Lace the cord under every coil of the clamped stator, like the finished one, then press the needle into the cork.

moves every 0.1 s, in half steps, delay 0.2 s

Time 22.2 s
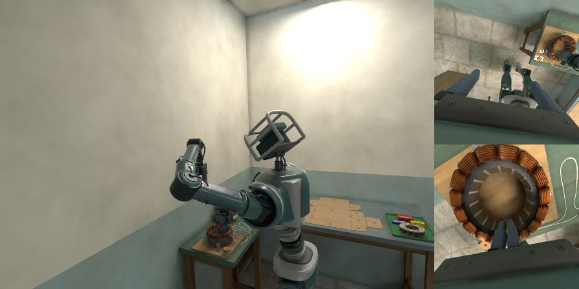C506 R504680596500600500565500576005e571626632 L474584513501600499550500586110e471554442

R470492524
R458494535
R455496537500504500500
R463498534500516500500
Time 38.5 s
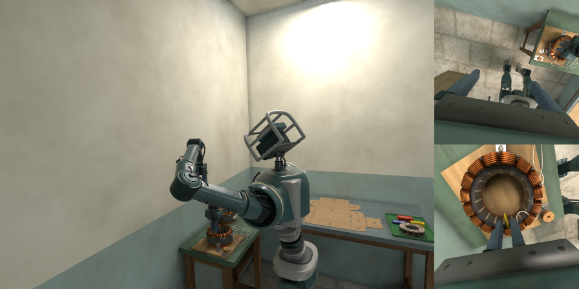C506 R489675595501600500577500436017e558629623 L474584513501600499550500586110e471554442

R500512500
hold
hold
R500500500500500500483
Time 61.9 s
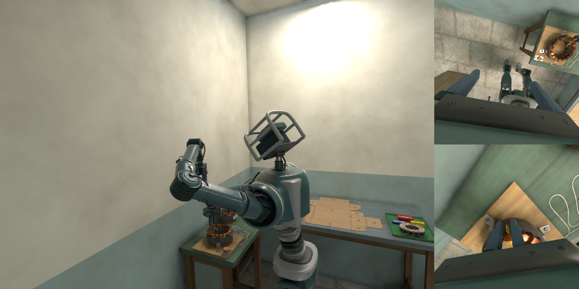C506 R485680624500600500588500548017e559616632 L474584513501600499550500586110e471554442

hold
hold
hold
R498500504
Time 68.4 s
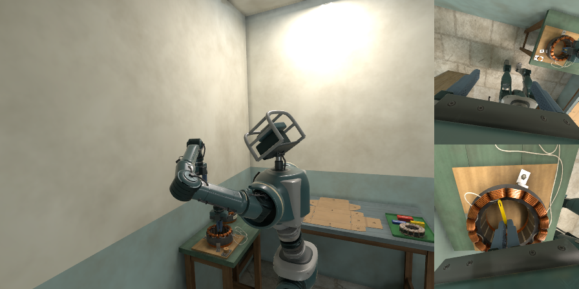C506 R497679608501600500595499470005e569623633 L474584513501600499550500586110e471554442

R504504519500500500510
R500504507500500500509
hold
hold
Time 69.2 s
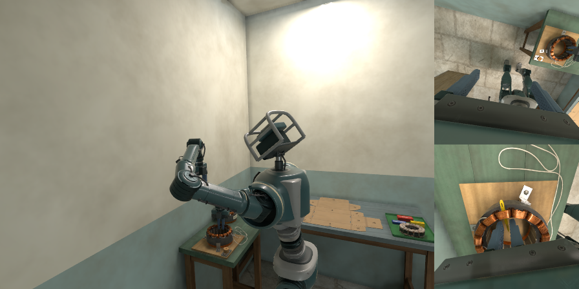C506 R499678613501600499595499470017e572621634 L474584513501600499550500586110e471554442

R520482562
R521496564500500500500
R514502547
R508504524
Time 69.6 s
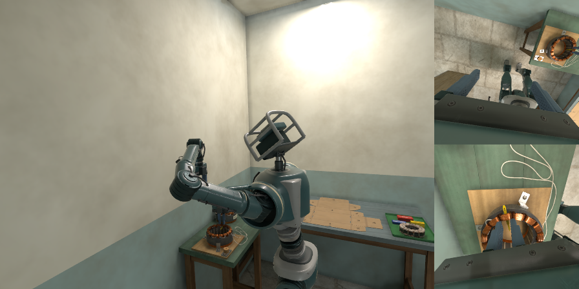C506 R502673623500600500595499470017e576617637 L474584513501600499550500586110e471554442

hold
hold
hold
R502518499
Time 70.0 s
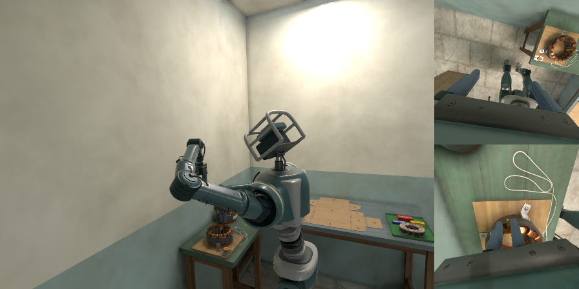C506 R503673626500600500595499470017e577617638 L474584513501600499550500586110e471554442

R504536499501502502500
R504538499501504502500
R501524502
R497510500
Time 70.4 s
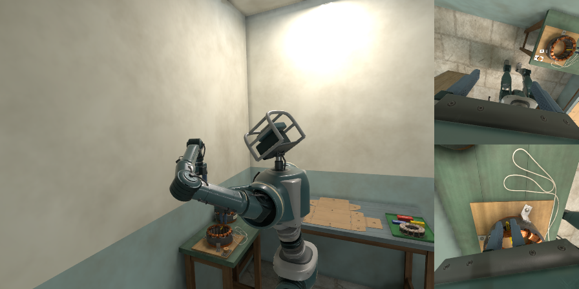C506 R504679626500600500595500468017e578619637 L474584513501600499550500586110e471554442

R500504500
hold
R502500499500500500483
hold
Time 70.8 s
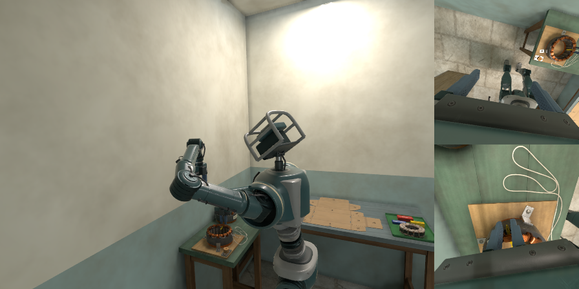C506 R503680626500600500595500468017e578619637 L474584513501600499550500586110e471554442

R500500500
hold
R501500504
R505496524
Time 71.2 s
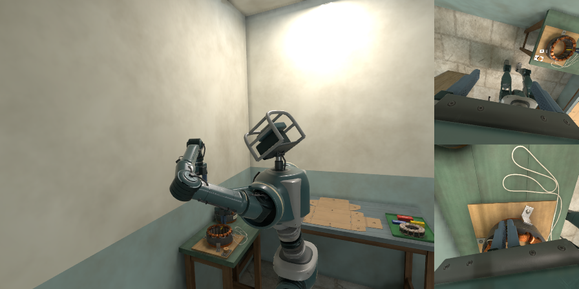C506 R504680626500600500595500468005e578619637 L474584513501600499550500586110e471554442

R512492548500498500500
R519494568
R528498576500500500500
R544500565500514500500
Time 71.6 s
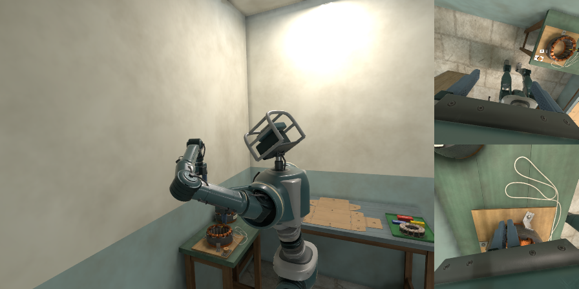C506 R506679634500600500595500469005e581617639 L474584513501600500550500586110e471554442

R560500543502528499500
R563500512502534499500
R553500484500536500500
R538502458500536500500
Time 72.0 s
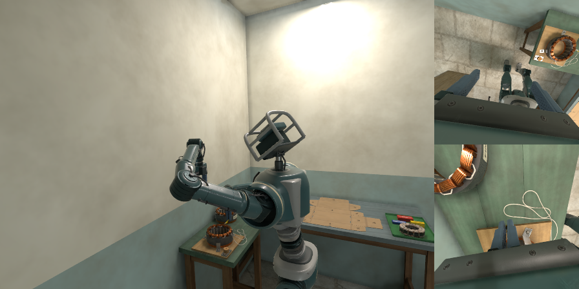C506 R518679642500600500588500452005e591614641 L474584513501600500550500586110e471554442

R520500442499534498500
R488500435499522498500
R461500435
R454500442
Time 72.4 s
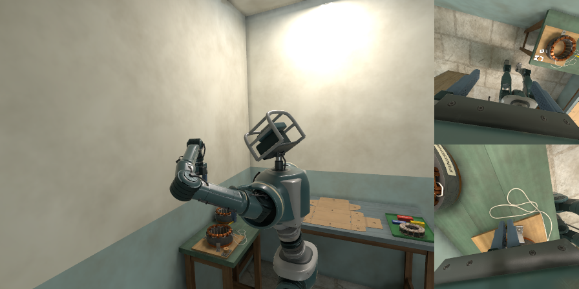C506 R519679631500600500576500435005e595615641 L474584513501600499550500586110e471554442

R461500452
R472502468
R483504483500500500510
R494504495500500500509
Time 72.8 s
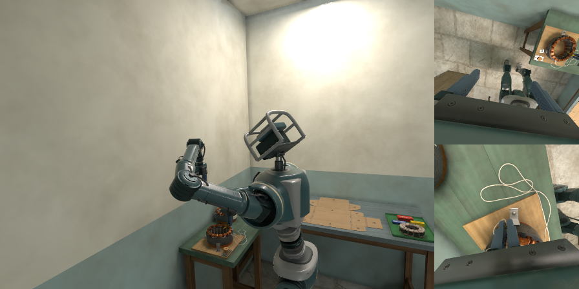C506 R512679622500600500576500436005e586619638 L474584513501600499550500586110e471554442

R499502498
hold
R500496500498500501503
R501476502
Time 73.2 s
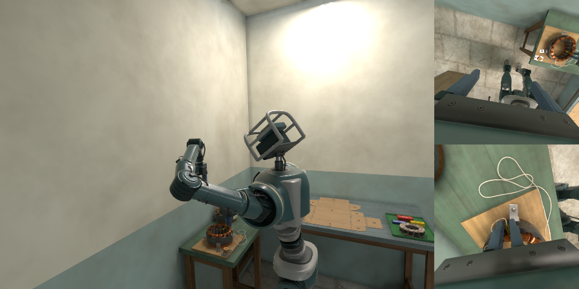C506 R511679622501600500576500435014e585620638 L474584513501600499550500586110e471554442

R498458497
R479462474
R458482449
R457498447
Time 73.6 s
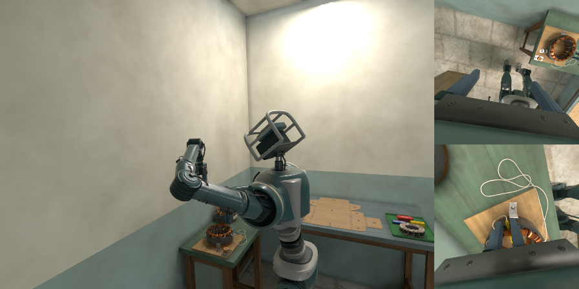C506 R510673620500600499576500435017e583618639 L475584513501600499550500586110e471554442

R467502465
R484502482
R495502494
hold
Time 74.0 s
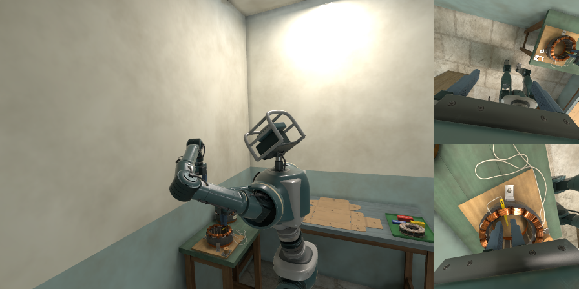C506 R503673612500600499576499435017e575621636 L474584513501600499550500586110e471554442

hold
R500520503500502500500
R500536503503506500500
R500536500502508499500
R498524501500506500500
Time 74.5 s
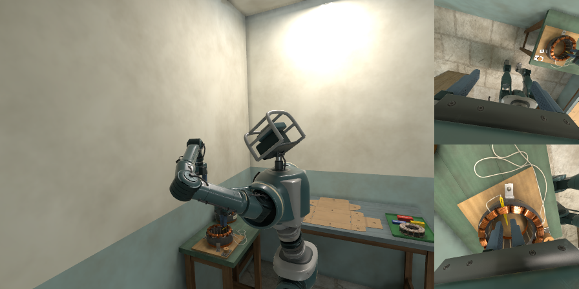C506 R503676612500600500576500435017e575622635 L474584513501600499550500586110e471554442

R498512501
hold
hold
R500500500500500500483
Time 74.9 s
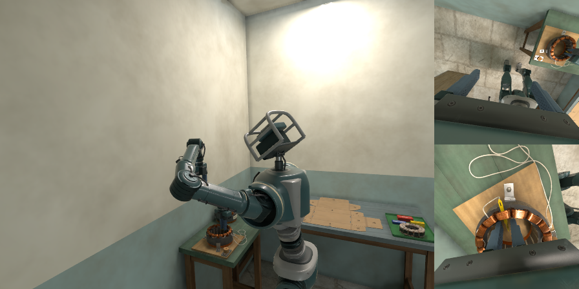C506 R503680612500600500573500432017e575623634 L474584513501600499550500586110e471554442

hold
hold
hold
hold
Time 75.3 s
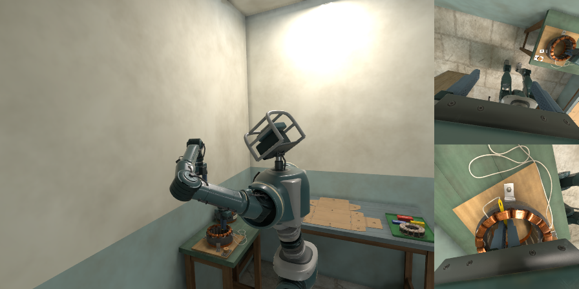C506 R503680612500600500573500432005e575623634 L474584513501600499550500586110e471554442

hold
R494498492
R484494477500496500500
R472494464500492500500
R463496455500492500500
R462498458500504500500
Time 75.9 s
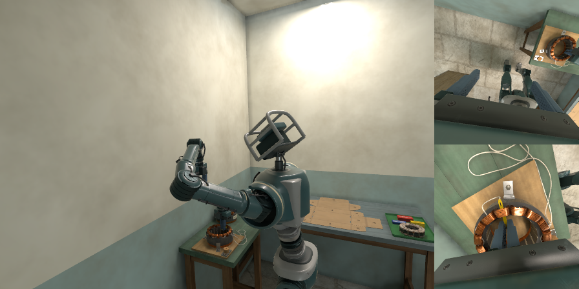C506 R501679609500600500575500433005e571624633 L474584513501600499550500586110e471554442

R467500467500520500500
R477500482500532500500
R488500494501536502500
R502500503500536503500e506514495
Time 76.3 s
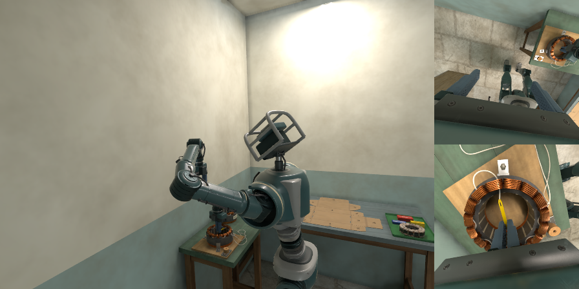C506 R493679601501600500570500428005e563626628 L474584513501600499550500586110e471554442

R517500513498536501500
R528500519500528500500
R538500522
R544500523
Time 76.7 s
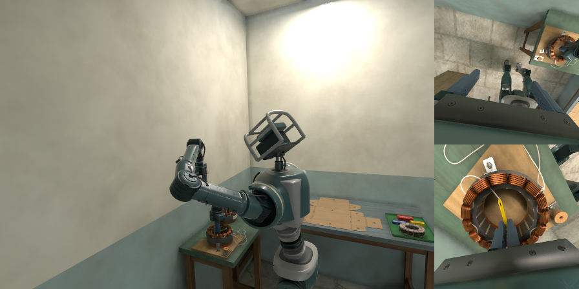C506 R495679602500600500549500413005e567628629 L474584513501600499550500586110e471554442

R544500523499500498500
R536502519
R524504512
R511504505500500500510
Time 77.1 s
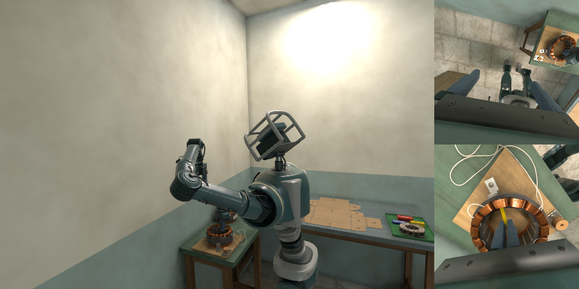C506 R503679607500600500546500411005e575626633 L474584513501600500550500586110e471554442

R504502502500500500509
hold
R500500500
R499488498500500500503
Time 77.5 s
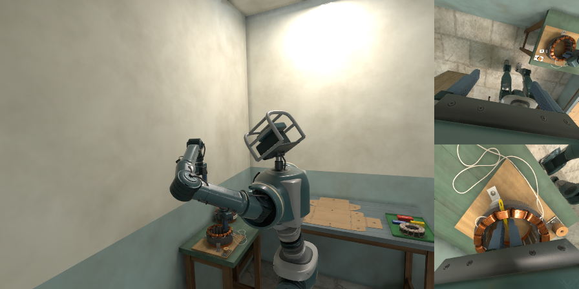C506 R506679608500600500546500411014e577626633 L474584513501600499550500586110e471554442

R499466498
R515458507
R545470525
R562490532
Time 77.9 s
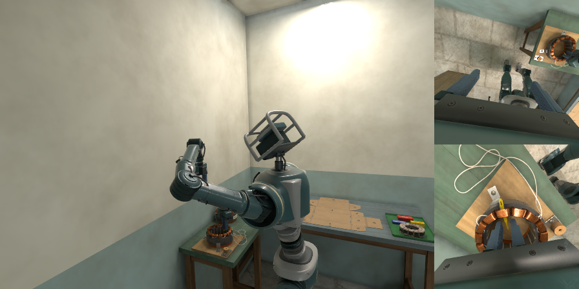C506 R506675608500600500546500411017e577624634 L474584513501600499550500586110e471554442

R554500528
R532504517
R512502506
hold
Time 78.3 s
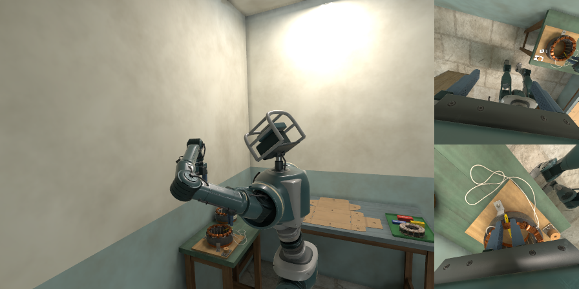C506 R516673614500600500546500411017e588621638 L474584513501600499550500586110e471554442

R500500500
hold
R501510502
R501528502
R501538502
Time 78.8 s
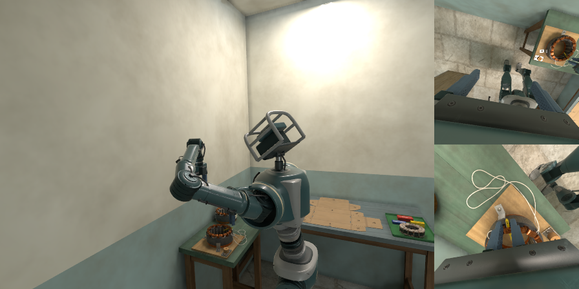C506 R517673614500600500546500411017e589621638 L474584513501600499550500586110e471554442

R501530502
R500518500
hold
hold
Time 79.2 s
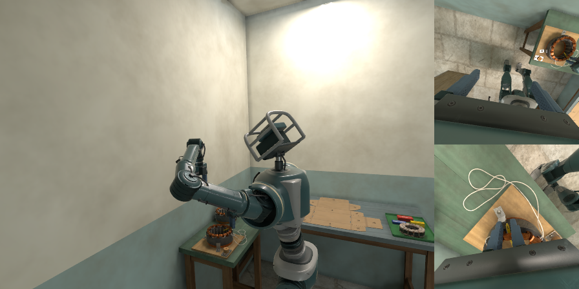C506 R517679614500600500546500411017e589623637 L474584513501600499550500586110e471554442

hold
R500498500500500500483
hold
hold
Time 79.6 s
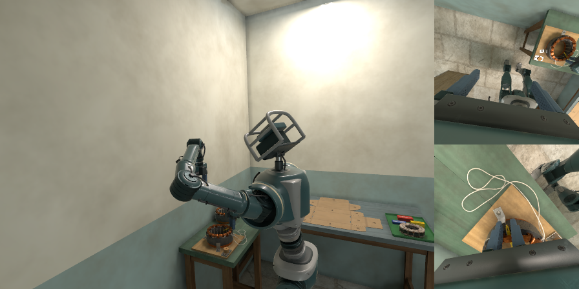C506 R517680614500600500546500411008e589623637 L474584513501600499550500586110e471554442

hold
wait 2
R512498506
R532496517
R554494528
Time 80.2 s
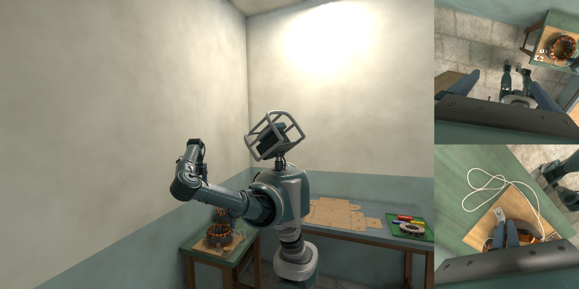C506 R518680615500600500546500411005e590622637 L474584513501600499550500586110e471554442

R570496536
R580500526502508499500
R584502504500522497500
R570500477500534497500
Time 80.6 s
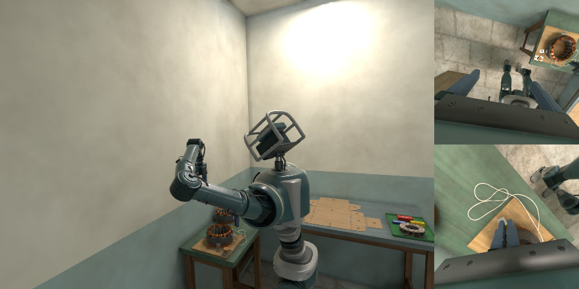C506 R528679620499600500546500411005e604616640 L474584513501600500550500586110e471554442

R547502459500538497500
R515502445500536500500
R486502439500536500500
R457500450499528498500
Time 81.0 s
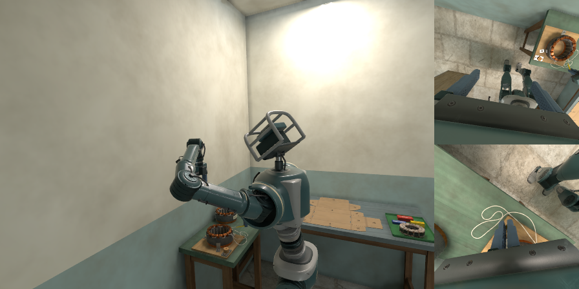C506 R540679613500600501521501402005e610613639 L474584513501600499550500586110e471554442

R429500473499514498500
R420500488500504500500
R427500494
R447500494
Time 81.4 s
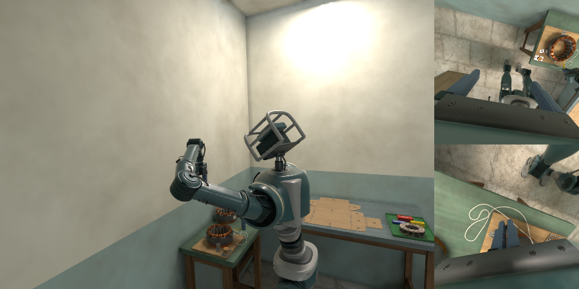C506 R528679606501600500508500400005e597623637 L474584513501600499550500586110e471554442

R466502497
R483504500500500500510
R496504501500500500509
hold
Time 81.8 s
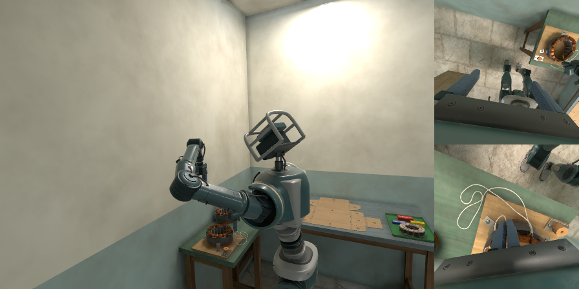C506 R520679605500600500509500400006e589626635 L474584513501600499550500586110e471554442

hold
R500486500498500501503
R503464500
R484458499
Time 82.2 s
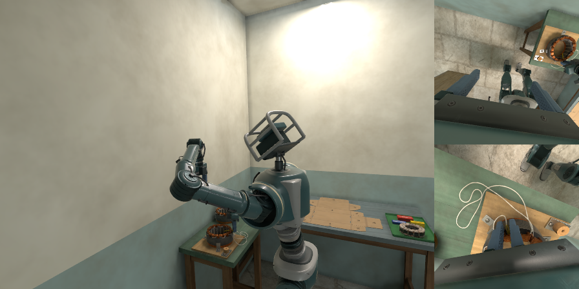C506 R520679605500600500509500400014e589626635 L474584513501600499550500586110e471554442

R448472496
R429488494
R440500496
R464502498
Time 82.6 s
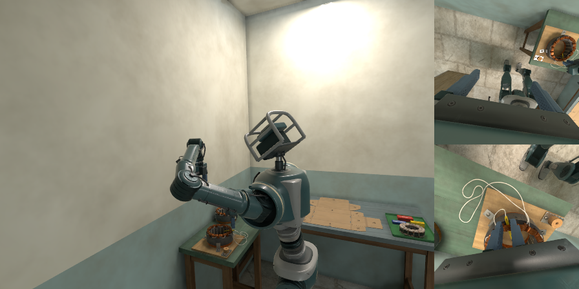C506 R511673604500600500509500400017e580626634 L474584513501600499550500586110e471554442

hold
R497500500
R500502500
hold
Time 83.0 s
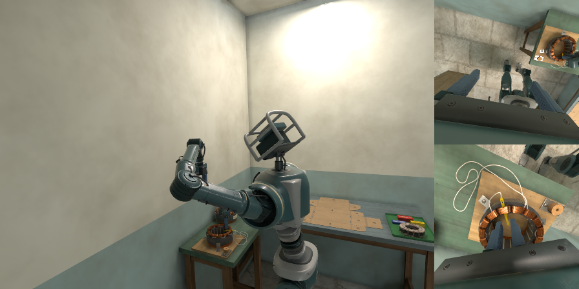C506 R507673604500600500509500400017e576627633 L474584513501600499550500586110e471554442

R500510500
R500528500500502500500
R500538500500504500500
R499530498
R500518500
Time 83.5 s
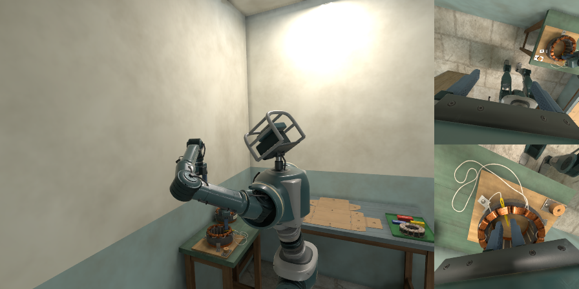C506 R507677604500600500508500400017e577628632 L474584513501600499550500586110e471554442

hold
hold
hold
R500500500500500500483
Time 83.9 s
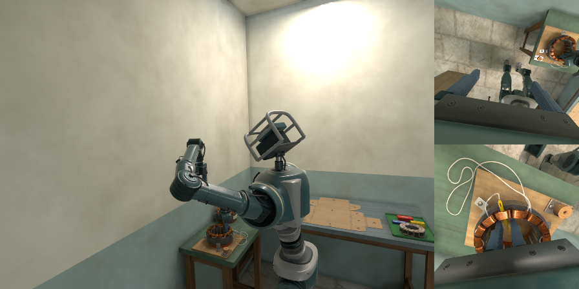C506 R507680604500600500507500400017e577629631 L474584513501600499550500586110e471554442

hold
hold
hold
hold
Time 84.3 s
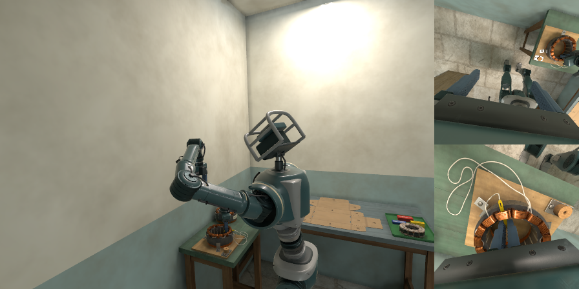C506 R507680604500600500507500400005e577629632 L474584513501600499550500586110e471554442

hold
R489498498
R470494497
R453492497500498500500
R445496495
R446498497501506502500
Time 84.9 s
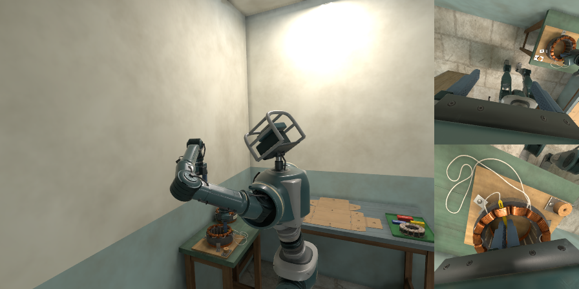C506 R503679604500600500507500400005e572629630 L474584513501600499550500586110e471554442

R456500500501520502500
R471500504501532502500
R488500504500536500500
R504500502500536500500
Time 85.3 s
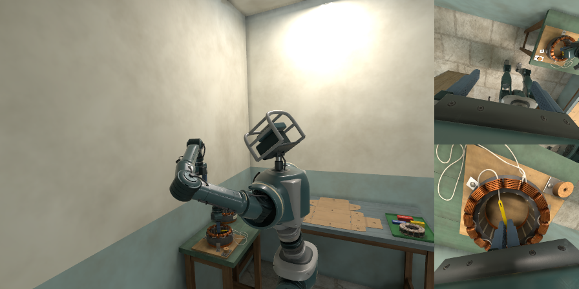C506 R493679603500600500499500400005e564629626 L474584513501600499550500586110e471554442

R519500499500536500500
R534500493500528500500
R549500487500514500500
R554500483
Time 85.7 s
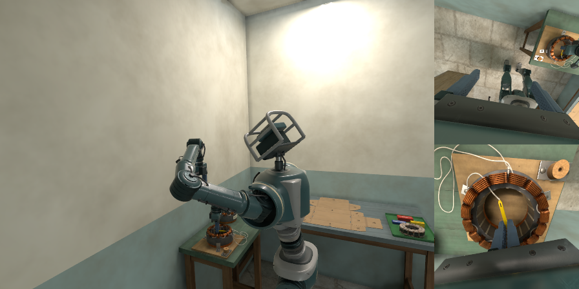C506 R496679603500600500471500404005e567631627 L474584513501600499550500586110e471554442

R552500483
R539502486e531508502
R524502492
R512502496500500500510
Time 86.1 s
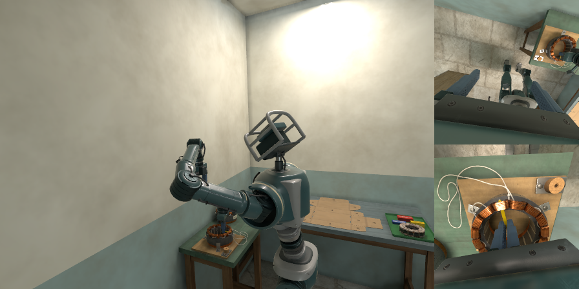C506 R505679600500600501470500405005e575632628 L474584513501600499550500586110e471554442

R504502499500500500509
hold
R503500500
R501490502499500498504
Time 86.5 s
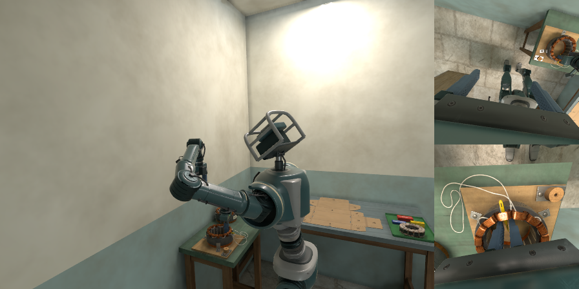C506 R507679599499600500470500405014e577633628 L474584513501600499550500586110e471554442

R500472500
R498462501
R496474501
R496488501
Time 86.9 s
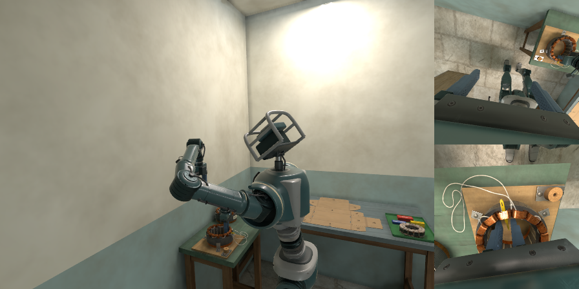C506 R507675600500600500470500405018e576631629 L474584513501600499550500586110e471554442

hold
hold
hold
R500500500 B496501500
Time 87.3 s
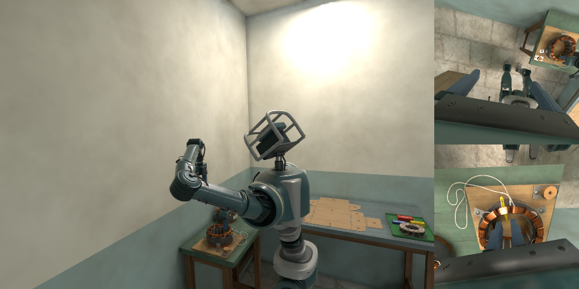C506 R507673600500600500470500405018e575631629 L474584513501600499550500586110e471554442

B485503500
B470506500
B456509500
B446511500
B443511500
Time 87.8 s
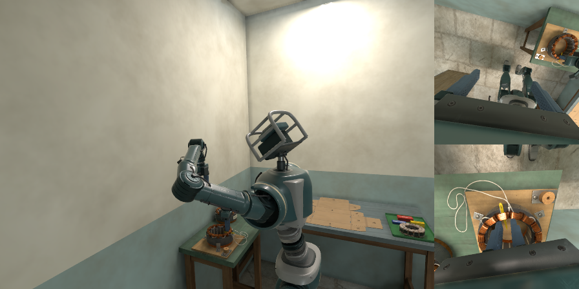C506 R515673593500600500470500405018e583631622 L482584506501600499550500586110e479554435

B446510500
B453509500
B466507500
B482504500
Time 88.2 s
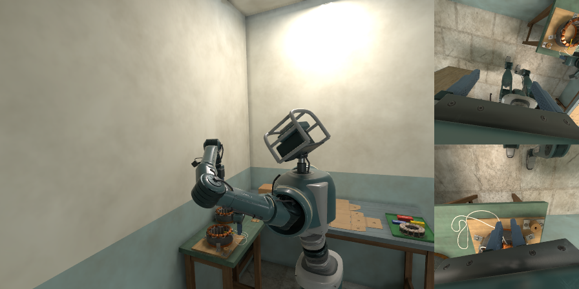C506 R532673577500600500470500405018e600631607 L500584490500600500550500586110e496554420

hold
hold
hold
hold
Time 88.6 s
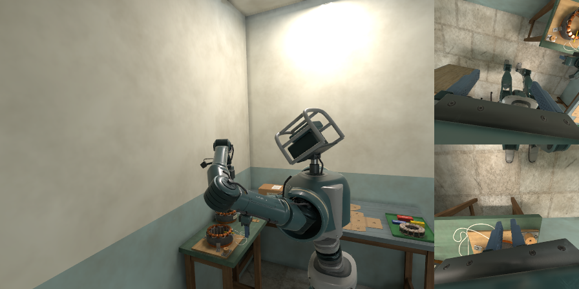C506 R536673574500600500470500405018e604631604 L504584487501600500550500586110e500554417

hold
hold
R498500501501500502500
R493500510503500508500
